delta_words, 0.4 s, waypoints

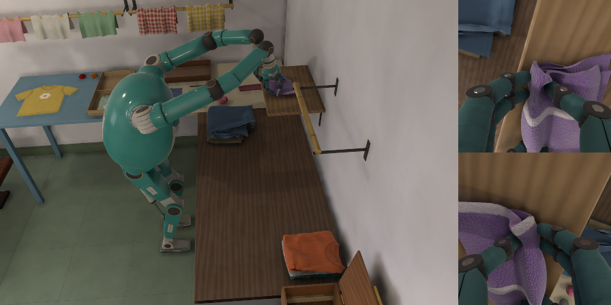R 175 1025 1579, 21 98 6, -92 21 -32, 19, tips 0 -24 147, 12 10 149, -12 13 148. L 135 1026 1703, 19 98 5, 93 -20 31, 16, tips 0 20 146, 12 -12 147, -12 -13 147. Base. Camera 2170, -3 67 74, 100 5 0

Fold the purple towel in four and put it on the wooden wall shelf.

R right 2 down 2 tipaway 0 close 19t500521492i500484492m500483493 L right 6 down 2 away 3 tipaway 0 close 16t500498500i500509499m500509500 B500500500
